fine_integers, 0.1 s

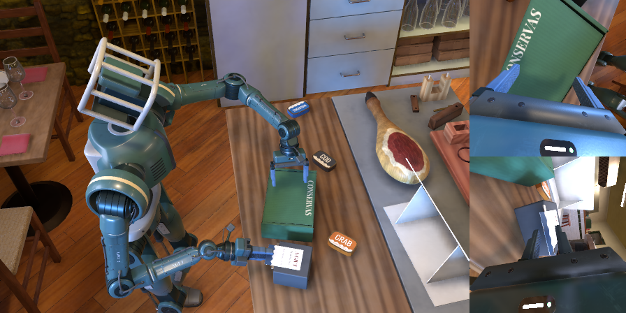R 483 -148 924, 95 16 -25, 26 -3 97, 30. L 538 130 991, 4 -29 -96, -97 -26 4, 107. Base. Camera 591 -1075 2381, -14 68 -72, 99 14 -7
48335,-14757,92363,13552,14976,12325,2990,53755,13047,99093,23164,-17700,3097,10661,0,0,0

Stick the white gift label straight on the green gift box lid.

48332,-14736,92354,13552,14976,12324,2990,55429,13334,100022,24332,-16212,4034,10661,-5,-20,0
